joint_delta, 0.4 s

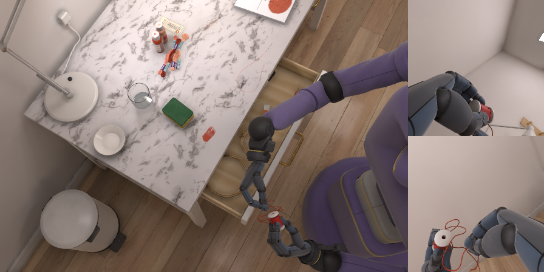R joints 36 19 -23 92 80 -58 40, 550 -55 950, -26 93 -25, 96 22 -17, 0, tips 16 40 105, 26 41 107, 7 41 107. L joints 19 3 -29 86 -2 28 97, 533 7 977, 24 -89 38, -84 -39 -38, 8, tips 19 -27 105, 26 -50 106, 7 -50 106. Torso joints 311. Camera 675 90 1976, -2 -34 -94, -97 25 -7

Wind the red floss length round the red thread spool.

R556529496542480469485500t506538475i500474479m500484490 L500500500500500500500492t498487496i500510495m500506497
